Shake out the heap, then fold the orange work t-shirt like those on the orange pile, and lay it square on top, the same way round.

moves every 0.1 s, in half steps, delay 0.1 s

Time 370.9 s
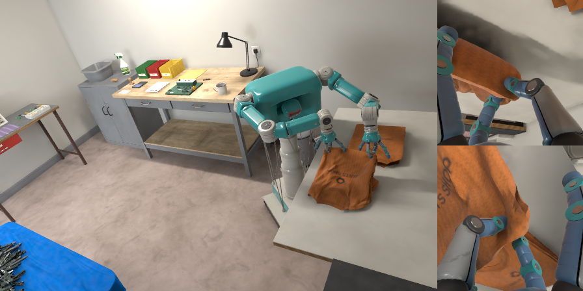C532 R589767604510599507550488586003t500489622i575500622m500505626r424500621e512723608 L634766575499593464576525560002t500500621i575500622m500485623r425500622e660741659

R529488523506498493500 L529488523495500495500
R528488520509500492500 L529490523495500495500
R527490522509500492500 L527490522495500495500
R527492522507500491500 L527490522495500495500
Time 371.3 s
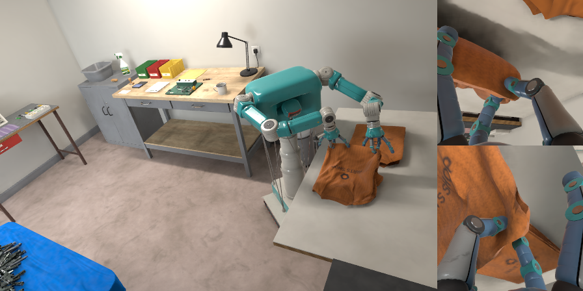C532 R596766609515598513549481585003t500489622i575500622m500505626r424500621e516724610 L641765580502592461577524559002t500500621i575500622m500485623r425500622e666742664

R528492520505500491500 L527490522495500495500
R526492520505500491500 L527492522497502495500
R525492522505500491500 L528492520496502493500
R527494522505500491500 L529494521496500493500
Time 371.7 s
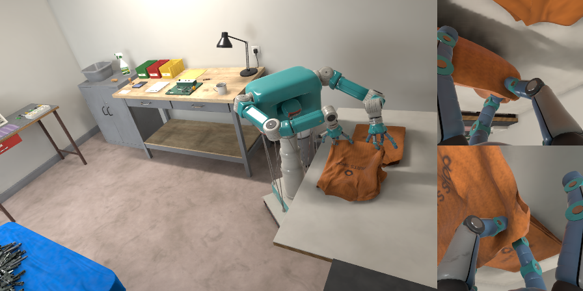C532 R602765613522596517548474584003t500489622i575500622m500505626r424500621e519725612 L647764584506591458578522558002t500500621i575500622m500485623r425500622e671742669

R529494521504500493500 L529492523496500493500
R528494520504500493500 L529492523496500493500
R527492522505500491500t500528479 L527494522496500493500
R526494520505500491500 L524494519496500493500
